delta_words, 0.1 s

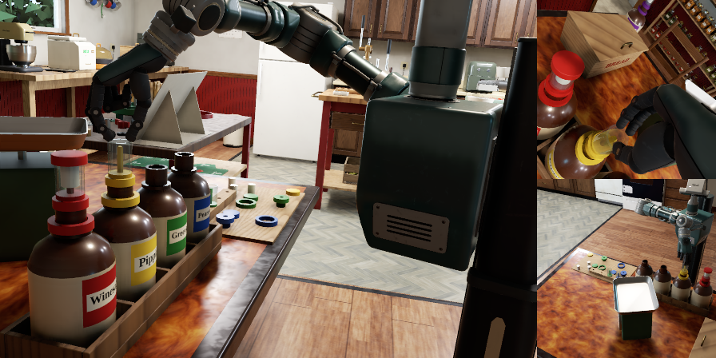R -216 140 748, 0 100 -1, -98 0 -21, 15, tips 15 32 124, 24 63 124, 6 62 124, -10 40 60, -21 39 54. Base. Camera 1202, 2 25 97, 100 -7 0

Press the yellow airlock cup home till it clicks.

R right 4 up 17 away 23 tipright 1 open 1t500500499i500503501m500503501r500500502l500500502
